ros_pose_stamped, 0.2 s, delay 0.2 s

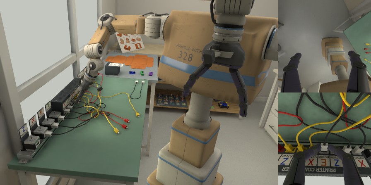R 277 -582 57, 27 -36 -89, 81 58 1, 14, tips 0 -16 146, 0 14 146. L 377 161 363, 0 0 -100, 0 -100 0, 126, tips 0 75 146, 0 -74 147. Base. Camera 850 303 583, -71 -57 -42, -64 77 5
right_pose: {position: {x: 0.2770, y: -0.5823, z: 0.0567}, orientation: {x: 0.444, y: 0.865, z: -0.104, w: 0.209}}
right_gripper: {position: 0.0137}
right_thumb: {thumb_x: 0.0000, thumb_y: -0.0161, thumb_z: 0.1457}
right_index: {index_x: 0.0000, index_y: 0.0142, index_z: 0.1461}
left_pose: {position: {x: 0.3770, y: 0.1610, z: 0.3627}, orientation: {x: -1.000, y: 0.000, z: 0.001, w: 0.001}}
left_gripper: {position: 0.1261}
left_thumb: {thumb_x: 0.0000, thumb_y: 0.0746, thumb_z: 0.1460}
left_index: {index_x: 0.0000, index_y: -0.0740, index_z: 0.1466}
base: {forward: 0.0000, left: 0.0000, turn_left: 0.000}

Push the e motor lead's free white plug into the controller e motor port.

right_pose: {position: {x: 0.2802, y: -0.5865, z: 0.0562}, orientation: {x: 0.443, y: 0.865, z: -0.104, w: 0.209}}
right_gripper: {position: 0.0002}
right_thumb: {thumb_x: 0.0000, thumb_y: 0.0019, thumb_z: 0.1381}
right_index: {index_x: 0.0000, index_y: -0.0137, index_z: 0.1319}
left_pose: {position: {x: 0.3767, y: 0.1612, z: 0.3628}, orientation: {x: -1.000, y: 0.000, z: 0.001, w: 0.000}}
